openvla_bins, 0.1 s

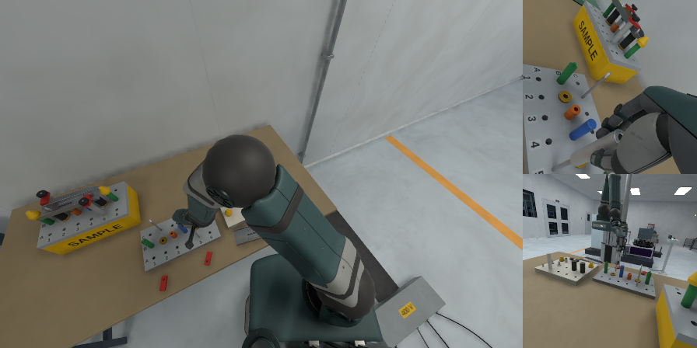R -284 203 754, -1 55 84, -90 -36 23, 11, tips 16 33 125, 24 60 125, 6 58 125. Base. Head 0 54. Camera 898, 0 -59 -81

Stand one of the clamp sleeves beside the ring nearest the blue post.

128 132 134 128 128 128 0 128 128 128 128 128 128 128 128 128 128 128 128 128 128
